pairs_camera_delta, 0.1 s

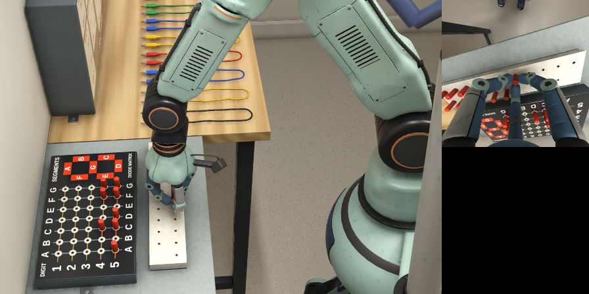R -91 102 1279, 0 70 72, -65 55 -53, 11, tips 0 -13 146, 12 7 146, -11 7 147. Base. Camera 1036, 1 -70 -72

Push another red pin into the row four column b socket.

position x=+1 y=+1 z=+1 rotation rx=+0.0 ry=-0.1 rz=+0.1 grip=-4 thumb thumb_x=+0 thumb_y=+1 thumb_z=+0 index index_x=-1 index_y=+0 index_z=+0 middle middle_x=+1 middle_y=-1 middle_z=-1
